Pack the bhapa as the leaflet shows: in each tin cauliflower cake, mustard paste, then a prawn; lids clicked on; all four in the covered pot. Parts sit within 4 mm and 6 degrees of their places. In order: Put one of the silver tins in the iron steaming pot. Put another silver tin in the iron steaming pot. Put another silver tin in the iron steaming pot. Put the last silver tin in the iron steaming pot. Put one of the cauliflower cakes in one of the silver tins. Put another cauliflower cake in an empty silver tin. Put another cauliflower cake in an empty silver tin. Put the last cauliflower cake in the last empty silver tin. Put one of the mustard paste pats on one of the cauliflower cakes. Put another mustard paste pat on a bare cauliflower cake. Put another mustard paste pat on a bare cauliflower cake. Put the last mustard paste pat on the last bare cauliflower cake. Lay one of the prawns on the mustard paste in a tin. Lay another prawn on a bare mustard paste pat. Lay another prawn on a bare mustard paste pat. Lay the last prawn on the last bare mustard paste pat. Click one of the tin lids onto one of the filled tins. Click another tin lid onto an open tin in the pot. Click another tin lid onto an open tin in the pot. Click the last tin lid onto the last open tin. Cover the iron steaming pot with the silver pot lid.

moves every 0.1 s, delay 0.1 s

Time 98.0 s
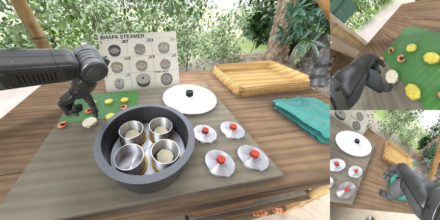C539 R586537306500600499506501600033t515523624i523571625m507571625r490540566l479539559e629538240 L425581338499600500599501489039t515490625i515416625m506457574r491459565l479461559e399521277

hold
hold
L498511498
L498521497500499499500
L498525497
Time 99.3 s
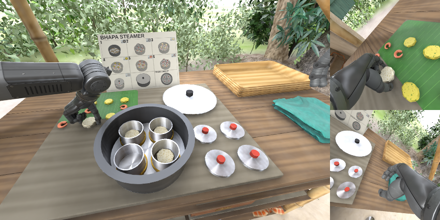C539 R586537306500600499506501600033t515523624i523571625m507571625r490540566l479539559e629538240 L425590337500600500600500490039t515490625i515416625m506457574r491459565l479461559e398524278

Lt500496500i500505500
Lt500495500
Lt500495500
Lt500496500i500505500
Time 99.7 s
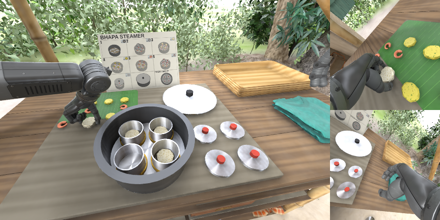C539 R586537306500600499506501600033t515523624i523571625m507571625r490540566l479539559e629538240 L425590337500600500600500490034t515487624i514418625m506457574r491459565l479461559e398524278

Lt500496500
Li501505500
Lt500496500i501505500
Lt500501500i501501500
Lt500499500i500502500m500500499
Lr499500499l500500499
Lt500498500m500500498
Li501503500r500500498
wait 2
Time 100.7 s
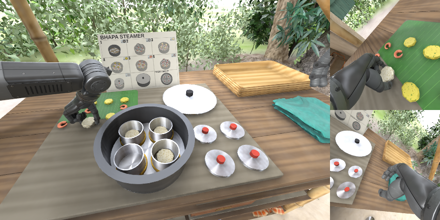C539 R586537306500600499506501600033t515523624i523571625m507571625r490540566l479539559e629538240 L425590337500600500600500490031t515484624i515420626m506457572r490459564l479461558e398524278

L499494499
L500486499500501500500
L503475496500505500500m500500499l500500499
L508466491500509500500t501498500
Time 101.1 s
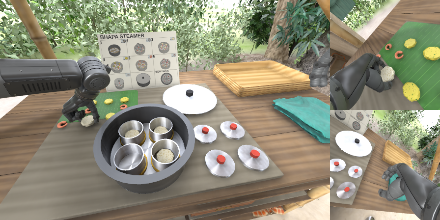C539 R586537306500600499506501600033t515523624i523571625m507571625r490540566l479539559e629538240 L425585337500600500599500488031t515484624i515421626m506457572r490459563l479461558e398522277

L517461483500514500500
L525460477500518500500
L530462473500520500500e499480484
L531466471500520500500e501481485
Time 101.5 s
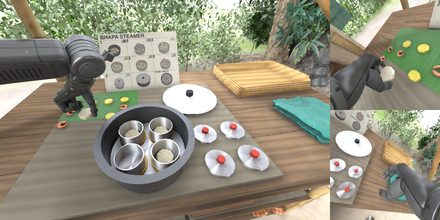C539 R586537306500600499506501600033t515523624i523571625m507571625r490540566l479539559e629538240 L432572330500600500595500469030t516484624i515421626m506457571r490459563l478461557e397517273

L535474468500520499500t500498500e502484488
L539484465499521499500e504487492
L542492462499521500500
L544497460499521500500
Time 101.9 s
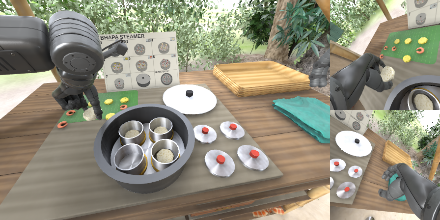C539 R586537306500600499506501600033t515523624i523571625m507571625r490540566l479539559e629538240 L447563318500600500583500444030t516484625i515421626m506457571r490459563l478461557e397511268

L544499460500520499500
L544499460500520499500t500498500
L542499462499519499500e521485500
L539499465499518499500i500503500
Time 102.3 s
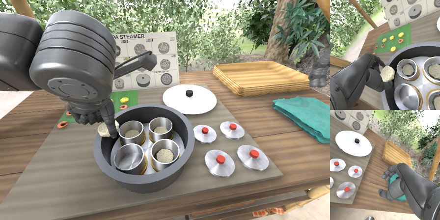C539 R586537306500600499506501600033t515523624i523571625m507571625r490540566l479539559e629538240 L466563300500600500561501421030t516484625i515421626m506457571r490459563l478461557e405504268

L530499472499514499500
L520499480499510500500
L510499490
hold
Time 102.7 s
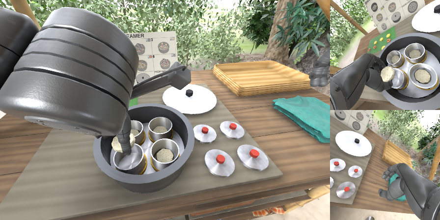C539 R586537306500600499506501600033t515523624i523571625m507571625r490540566l479539559e629538240 L475562292499600500549500413029t516484625i515421626m506457571r490459563l478461557e410501268

L499499500500500499500
hold
L499500499
hold
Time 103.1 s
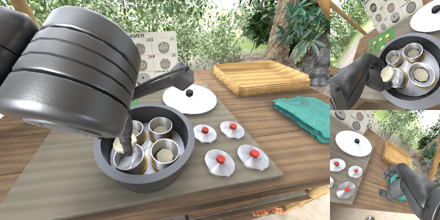C539 R586537306500600499506501600033t515523624i523571625m507571625r490540566l479539559e629538240 L476563292500600500549500413029t516484625i515422626m506457571r490459563l478461557e410501268

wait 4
L498499499
Lt500497500
hold
hold
L498512500
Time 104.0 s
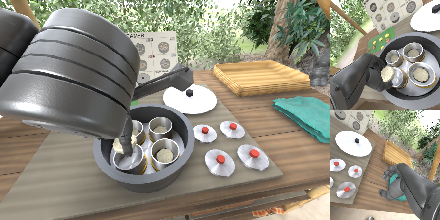C539 R586537306500600499506501600033t515523624i523571625m507571625r490540566l479539559e629538240 L476563292500600499549500413029t516483625i515422626m506457571r490459563l478461557e410501268

L498524500
L499528500
L499522500
L499512499
